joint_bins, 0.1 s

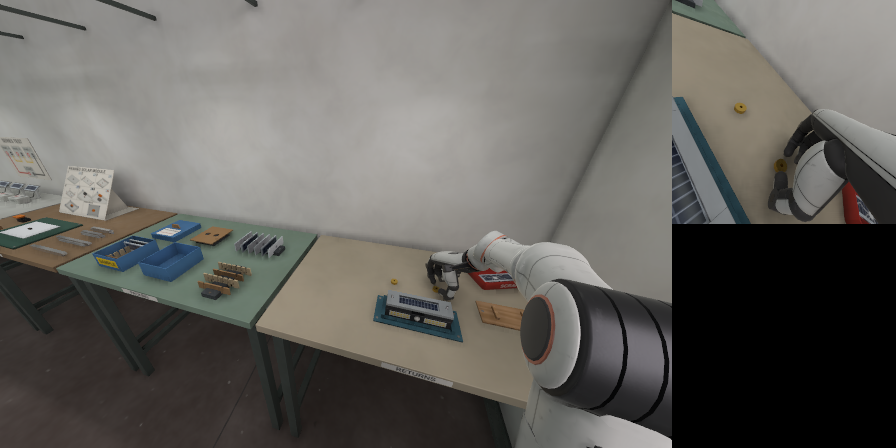R joints 17 16 98 25 44 -70, 692 -92 10, 4 1 -100, 95 31 4, 17, tips 24 39 154, 24 93 156, 9 62 105, -15 57 94, -30 56 85. Torso joints 279. Base. Camera 32 170 576, 88 14 -45, 15 -99 0

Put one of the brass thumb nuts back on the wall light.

128 129 129 130 126 127 31 128 128 128 128 128 128 128 128 128 128 128 128 128 128 128 128 128 128 128
